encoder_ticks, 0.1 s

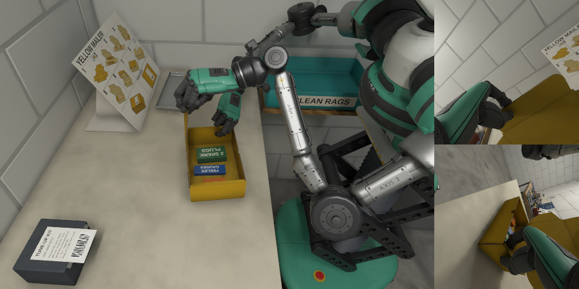R joints 73 54 -83 109 82 -36 -57, 508 -76 56, 49 7 -87, -12 99 1, 4, tips 15 37 124, 23 56 126, 8 57 125, -10 40 59, -21 40 53. L joints 51 17 -37 118 -8 -94 43, 581 92 271, 49 7 -87, -86 -13 -50, 0, tips 16 -38 124, 25 -51 126, 9 -52 124, -10 -41 58, -21 -40 53. Torso joints 228. Base. Camera 493 626 670, 2 -72 -69, -100 -4 2
2880,2666,1103,3289,2983,1639,1395,4,15,37,124,23,56,126,8,57,125,-10,40,59,-21,40,53,2625,2241,1631,3393,1958,978,2539,0,16,-38,124,25,-51,126,9,-52,124,-10,-41,58,-21,-40,53,228,0,0,2048

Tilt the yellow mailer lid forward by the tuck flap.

2876,2681,1097,3327,2888,1642,1514,0,18,63,112,21,42,120,5,42,118,-10,41,57,-21,40,52,2511,2326,1566,3495,1813,1135,2622,0,18,-67,111,20,-39,120,6,-42,119,-10,-41,57,-21,-41,52,228,0,0,2048
